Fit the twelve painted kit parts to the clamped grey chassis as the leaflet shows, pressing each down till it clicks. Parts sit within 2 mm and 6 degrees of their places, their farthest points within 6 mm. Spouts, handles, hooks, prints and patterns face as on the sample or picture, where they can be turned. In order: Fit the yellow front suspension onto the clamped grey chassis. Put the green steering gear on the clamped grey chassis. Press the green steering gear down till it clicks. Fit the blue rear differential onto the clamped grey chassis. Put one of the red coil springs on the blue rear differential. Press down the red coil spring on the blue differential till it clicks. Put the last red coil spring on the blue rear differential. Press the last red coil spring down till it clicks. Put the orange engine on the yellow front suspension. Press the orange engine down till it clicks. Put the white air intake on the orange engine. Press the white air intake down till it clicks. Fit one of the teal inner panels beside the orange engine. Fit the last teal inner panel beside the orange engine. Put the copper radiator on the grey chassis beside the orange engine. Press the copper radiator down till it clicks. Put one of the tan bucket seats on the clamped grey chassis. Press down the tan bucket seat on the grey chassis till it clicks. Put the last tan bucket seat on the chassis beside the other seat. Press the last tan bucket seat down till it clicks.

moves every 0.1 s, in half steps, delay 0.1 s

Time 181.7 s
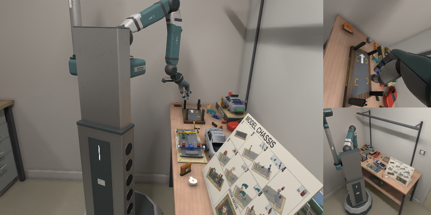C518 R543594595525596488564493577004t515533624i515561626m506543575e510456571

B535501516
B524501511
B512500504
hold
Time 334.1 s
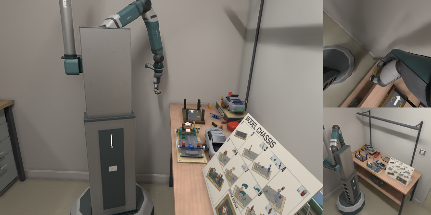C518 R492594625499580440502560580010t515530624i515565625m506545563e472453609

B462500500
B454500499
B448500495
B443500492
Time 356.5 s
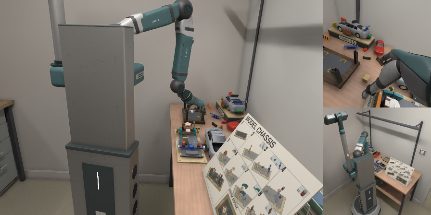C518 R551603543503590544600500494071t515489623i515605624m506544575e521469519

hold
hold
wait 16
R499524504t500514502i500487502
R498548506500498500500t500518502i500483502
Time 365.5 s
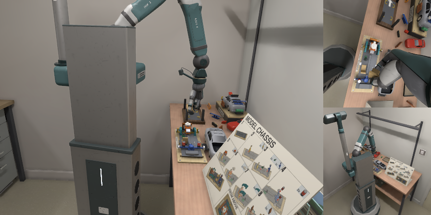C518 R538583501468580449541560568018t515523624i515568625m507545563e513442502

Rt500519496 B556499497
B562499497
B565499499
B566500501
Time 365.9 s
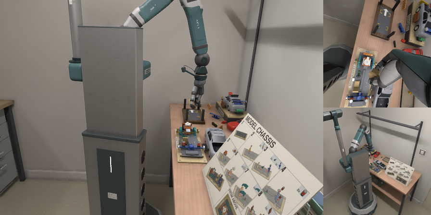C518 R544583525468580449542560568018t514523624i515568625m507545563e519442527

B565500501
B562500500
B555499499
B548500500
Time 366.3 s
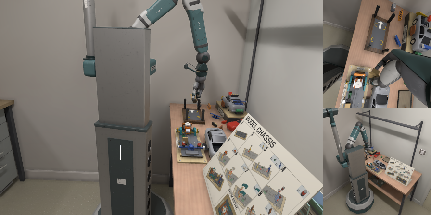C518 R549583549468580449542560568018t514523624i515568625m507545563e523442547

B538500501
B528500501
B516500500
B506500499
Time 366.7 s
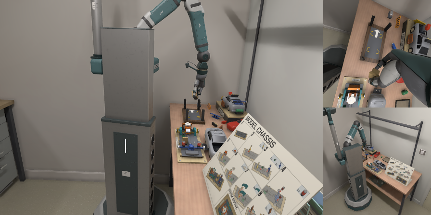C518 R552583564468580449542561568018t514523624i515568625m507545563e527442565

B502500494
B504500485
B507499475
B510499465
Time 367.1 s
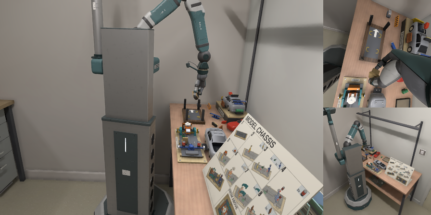C518 R553583562466580450545560566018t514523624i515568625m507545563e529442564

B512499457
R500498497 B515499449
B517499442
B518499435
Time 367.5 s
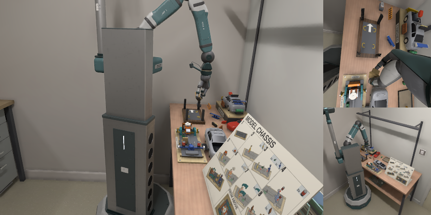C518 R557583554459580456554560559018t514523624i515568625m507545563e533442560

B520498429
B521498424
B522498423
B523498421
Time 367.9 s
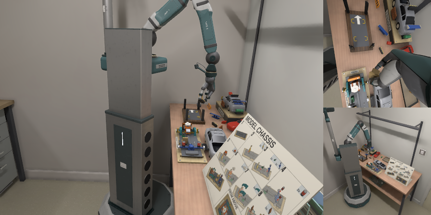C518 R560583542450580466566560545018t514523624i515568625m507545563e537442553

B523498419
R501500498 B523498418
Rt502519495i503482495 B523498419
B522498423
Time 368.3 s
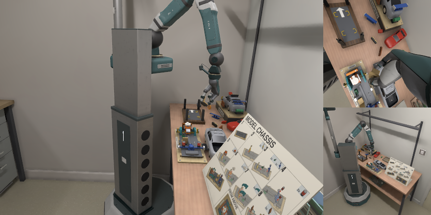C518 R560583529444580478574560530018t514523624i515568625m507545563e540442546

B521498426
B520498430
B519498435
B517498442
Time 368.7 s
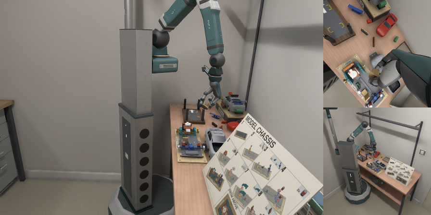C518 R557583517440580490579560513018t514523624i515568625m507545563e542442538

B514499450
R499500502 B512499457
B510499464
B507499473
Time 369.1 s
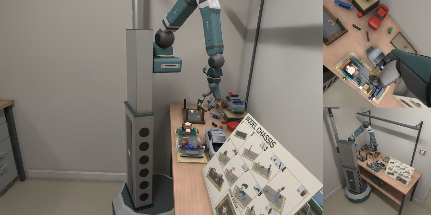C518 R554583510440580499580560502018t514523624i515568625m507545563e542442532

B504499483
R502500501
hold
R500500500
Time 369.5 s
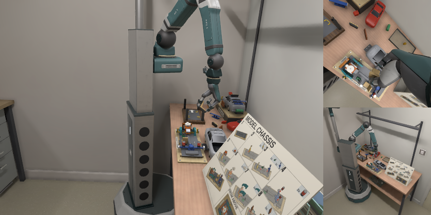C518 R554583508440580502580560498018t514523624i515568625m507545563e542442530

hold
hold
hold
R498508496505488504500 B500500500
R497518492512474508500
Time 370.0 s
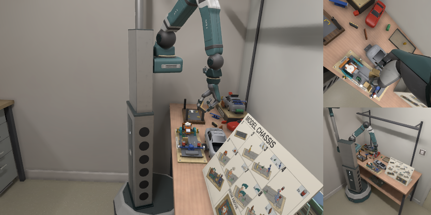C518 R553584507439579501579561502018t514523624i515568625m507545563e542443529

R493528486519460511500
R492536482525450511500t503519495
R490540481529444509500
R490540481533444508500
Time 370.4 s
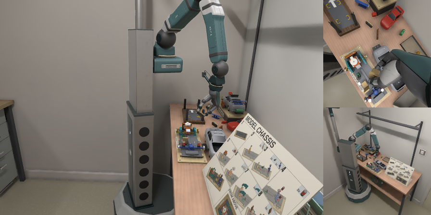C518 R551591503434575492567563539018t515523624i515568625m507545563e547453522

R489540480536444505500
R487540478537446500500
R486540480539448497500
R486540480541450496500
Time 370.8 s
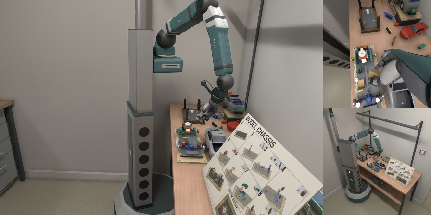C518 R549598499437576487546551573018t515523624i515568625m507545563e549463515

R486540477545452491500
R486540477546454487500
R484540476546458484500
R487542478544462483500
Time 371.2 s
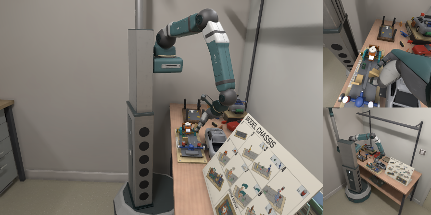C518 R545608493448585495515515598018t515523624i515568625m507545563e548484506

R491550487530476486500
R497554495514488493500
R500534500
R502512501
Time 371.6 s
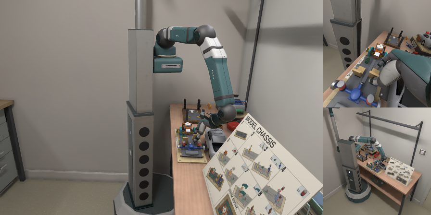C518 R544618492454589502503499600018t515523624i515568625m507545563e547498503

hold
R502500501500500500500
hold
hold
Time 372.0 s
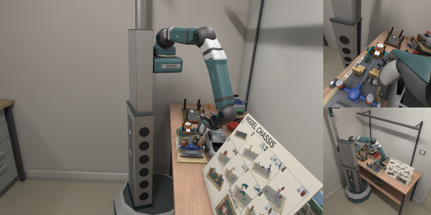C518 R544618492454589502503500600018t515523624i515568625m507545563e547499504

hold
R500504500503496497500
R501508498504492493500
hold
R500502500501498498500
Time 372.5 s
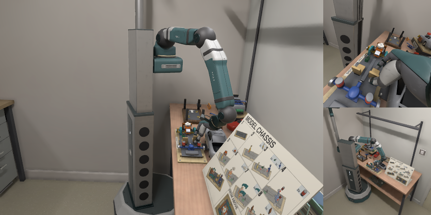C518 R545619492457590502500498600018t515523624i515568625m507545563e547499504

R500504500
R500506500
R500508500
R500506500
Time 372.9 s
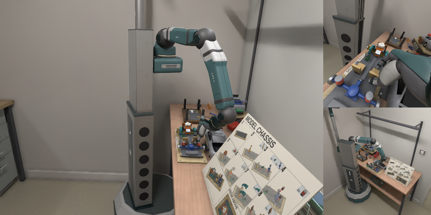C518 R544620492457590502499497600018t515523624i515568625m507545563e547500504

R500504500
hold
Rt500518495
hold
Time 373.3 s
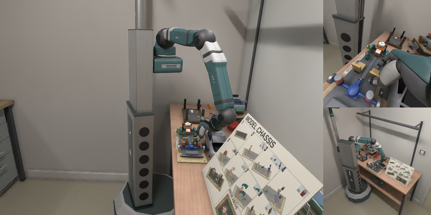C518 R545621492457590502499497600018t516523624i515568625m507545563e547501504

hold
Rt500510498i501490498
Rt501500500i500500501
Rt500498500i500502500
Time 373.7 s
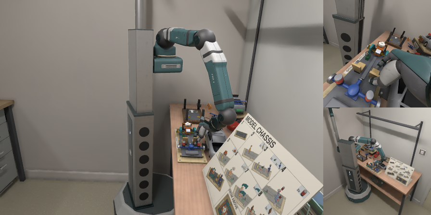C518 R544621492457590502499497600018t515523624i515568625m507545563e547501503

Rt500496500i500504499
Rt500490500i500511499m500499503
Rt500486500i501515500m500499507
Rt500491500i501511500m500498507
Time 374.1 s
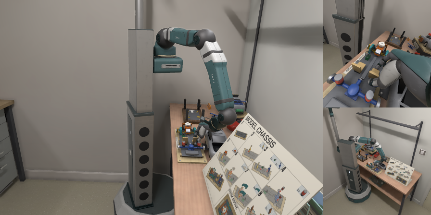C518 R545621492457590502499497600026t515518624i515574625m507545563e547501504

Ri500504500m500500506
Rm500500505
hold
hold
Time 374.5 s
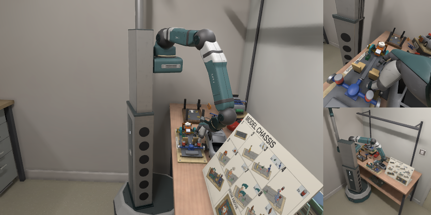C518 R545621492457590502499497600039t515509624i515584625m507543573e547501504

hold
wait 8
R500484500
R500466500
R499446502493504502500
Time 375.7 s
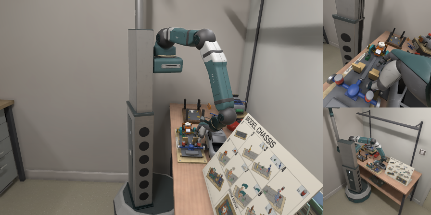C518 R544620492457590502499497600039t515509624i515584625m507543574e547500504

R498434506483510504500
R498440509469522505500
R496454510457532507500
R495462512451540505500
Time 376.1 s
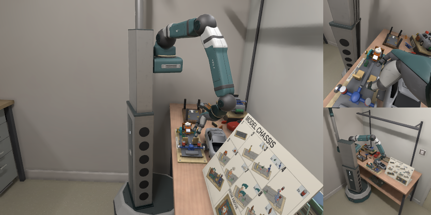C518 R544608492455589494508510599039t515509624i515584625m507543574e547483505

R495464512453542502500
R496466510456544499500
R495472509456546496500
R495480509458548493500
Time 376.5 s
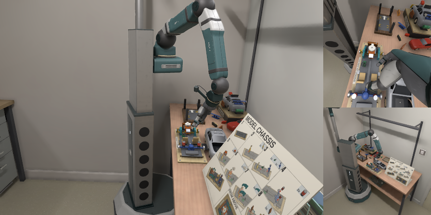C518 R543599494448583478540546579039t515509624i515584625m507543574e543461513

R495488509461548490500
R495492506462548486500
R495492506463550484500
R493494508466550481500
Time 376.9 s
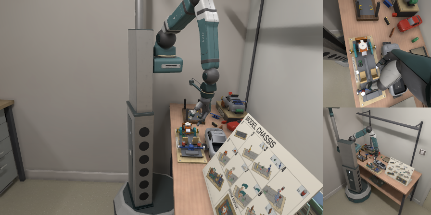C518 R543596496446580473564560548039t515509624i515584625m507543574e541454517

R495496509467550477500
R495504509468550475500
R496512507471550472500
R496518507471548469500
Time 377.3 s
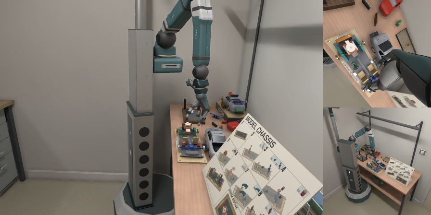C518 R541596498449582474584554506039t515509624i515584625m507543574e538450519

R496518507472548468500
R495518509475546465500
R493518508478542465500
R495516506482532471500
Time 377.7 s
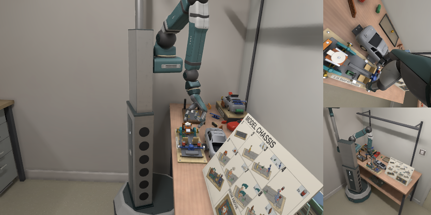C518 R541600500460588474589530465039t515509624i515584625m507543574e538456514

R496512505487522478500
R497506503492512488500
hold
hold
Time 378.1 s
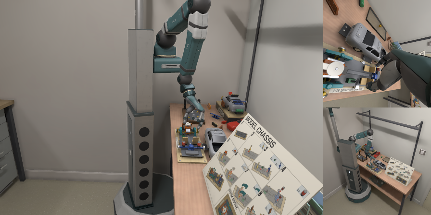C518 R540603501470591472584511447039t515509624i515584625m507543574e539464509

Ri500501500
Rt515509501i501510499m499500506
Rt542530494i504530493m498510531
Rt553553478i507546482m497552551
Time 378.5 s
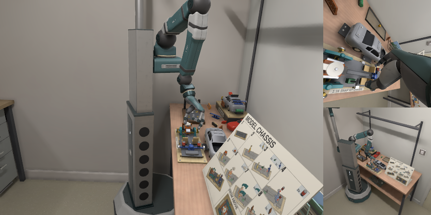C518 R540603500470591472584511447036t534518625i516596624m506543585e539464509

Rt537568461i508543477m498596529
Rt498570453i508525483m500594498
Rt484546469i505510491
Rt488519487i503506493m501517488
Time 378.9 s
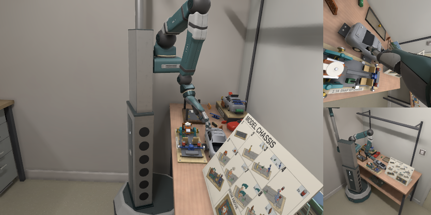C518 R540603500470591472584511447031t569592581i525638603m504640614e539464509

Rt498499503i498494506m500500499
Rt497485511i491464524m499464517
Rt488472513i491428528m500415505
Rt475461507i495422515m502408469
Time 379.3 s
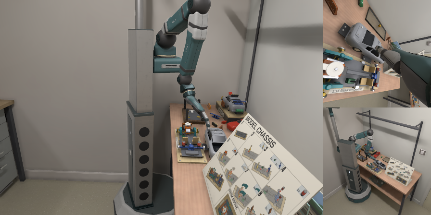C518 R540603500470591472584511447013t557593584i520619618m504625621e539464509

Rt469458495i499449502m502438453
Rt477470493i500478497
Rt486482494
Rt494494498i500496499m501499494
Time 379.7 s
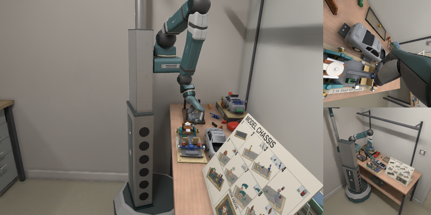C518 R540603500470591472584511447000t526549583i517555626m506544579e539464509

R500500500498502499500t497497498i500496499
R501504496497508492500t498498499i500495499m500500497
R502508491492516485500i501496499
R503512487487524473500
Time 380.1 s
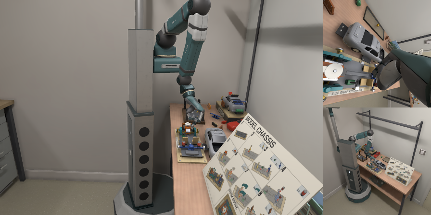C518 R540604500474592471581505442000t521544580i517548625m506543575e539467508

R504516483483530464500
R504520483481532457500
R503522481481532455500
R503522481481530455500
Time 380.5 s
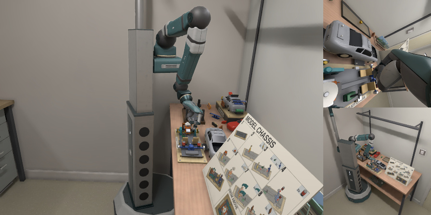C518 R542607496491593464566479428000t521544580i518548625m506543575e539478503

R504522483483524456500
R502530489486516467500
R501534493490510481500
R500522497
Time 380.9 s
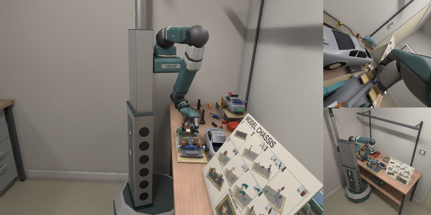C518 R543612492510589455544455422000t521544580i518548625m506543575e538497499

R500508500
R500500500500500500500
R500500500
hold
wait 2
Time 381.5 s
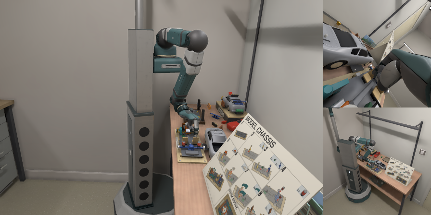C518 R543614492511588454543454422000t521544580i518548625m506543575e538502499

R500514500
R501528498
R501526498
R500518500
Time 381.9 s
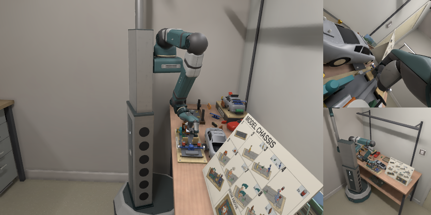C518 R544618492511588454543453422000t521544580i518548625m506543575e538505499

R499516502
R499516502
R498520499
R500524497i500497499
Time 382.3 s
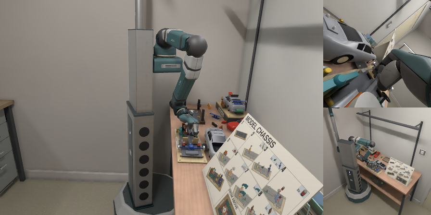C518 R543620492512587453542452423000t521544580i517551625m506543575e538509499

R500524497
Ri500496499
Ri501495498
Ri501494498
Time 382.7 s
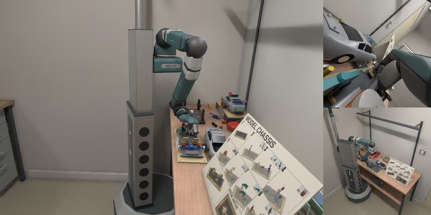C518 R543620493512587452542452423000t521544580i517551625m506543575e538509499

Ri501494498
hold
R500520497
R500510497i501494498
R500500497
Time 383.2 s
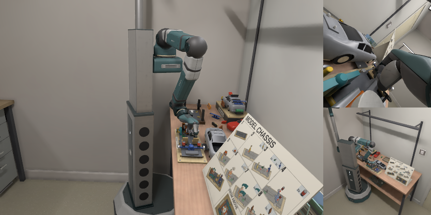C518 R544620492512587452542452423000t521544580i517549625m506543575e538509499

R500488497
R500480500i500497499
R499484502i500499499
Ri500501500
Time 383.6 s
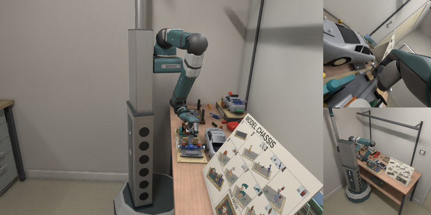C518 R543617492511588454543454422000t521544580i518544623m506543575e538505499

Ri500501501
Ri499505502
R500496500i500502501
R500482500i499502501
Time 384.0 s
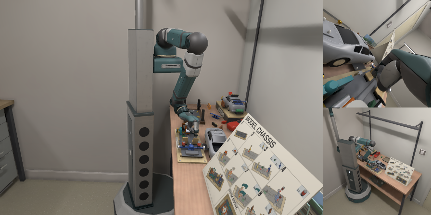C518 R543617492511588454543454422000t521544580i517547624m506543575e538505499

R501464498
R505438491
R510414479
R516396463
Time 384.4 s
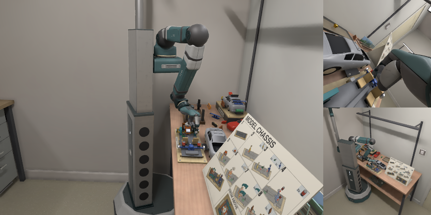C518 R545604490511588454543454422000t521544580i517547624m506543575e538490500

R519390453
R517408459
R513432469
R509464484
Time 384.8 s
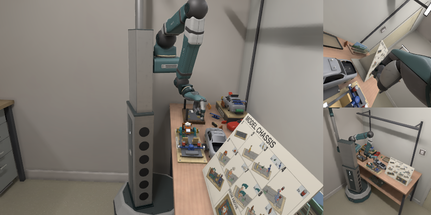C518 R548584481511588454543454422000t521544580i517547624m506543575e535465507

R504488493
R501500498
hold
hold
hold
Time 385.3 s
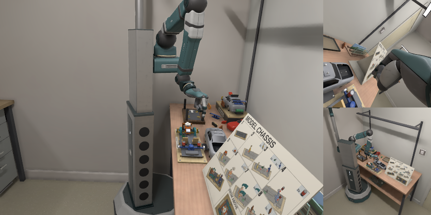C518 R549583481511588454543454422000t521544580i517547624m506543575e534463508

R500500500t500501502i499504501
Rt499499516i498518504m500501511
Rt497482538i499537505m499510532
Rt495454540i503551500m498538546
Rt496450525i504542497m498559537
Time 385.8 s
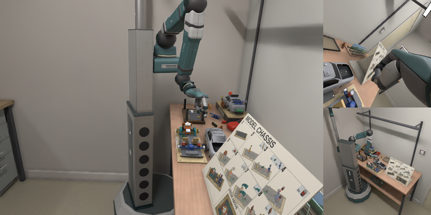C518 R549583481511588454543454422007t519536609i516571629m505547598e534463508

Rt498462506i502524496m499551517
Rt499482499i503512497m500526502
Rt499492498i502506498m500510499
hold
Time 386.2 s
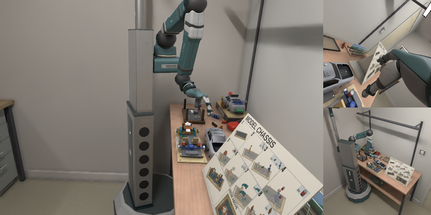C518 R549583481511588454543454422096t515488623i521604625m504604625e534463508

Rt500499500
hold
hold
hold
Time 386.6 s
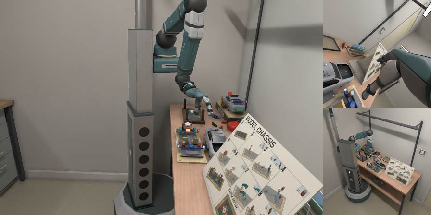C518 R549583481511588454543454422096t515488623i521604625m504606625e534463508

hold
hold
hold
hold
